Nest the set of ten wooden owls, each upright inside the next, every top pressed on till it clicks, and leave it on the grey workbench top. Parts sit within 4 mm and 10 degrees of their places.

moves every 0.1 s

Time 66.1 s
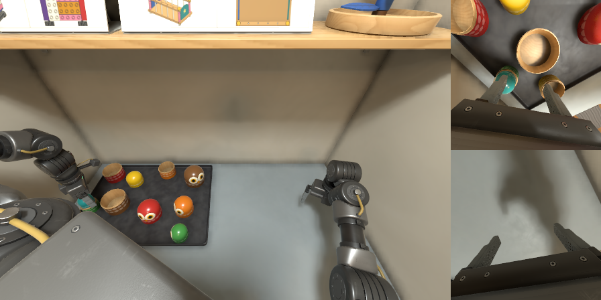C543 R593662337500600500588500452110e574624264 L367657344500600500565500424075e356551296 E529543

L557501483500502500500e502503505
L559501483
L559501484
L559501484499501499500
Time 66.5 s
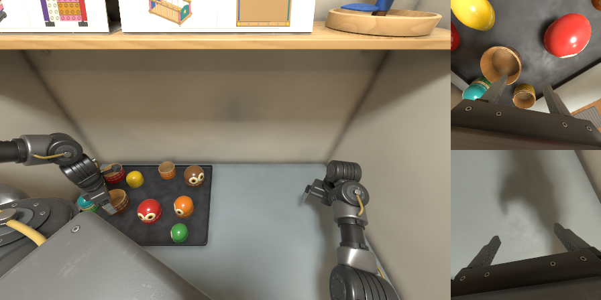C543 R593662337500600500588500452110e574624264 L390658337500600501563501423075e358553300 E529543

L558501483499502499500
L557501483
L557502483500502500500
L558503484
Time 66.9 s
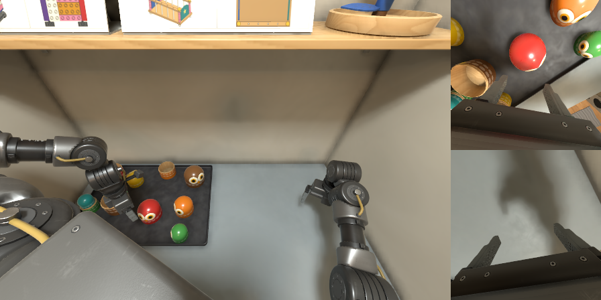C543 R593662337500600500588500452110e574624264 L413658331500600500561500421075e364557312 E529543

L558504484500502500500
L558505484
L557506484499501500500e553524552
L557509483e561523552
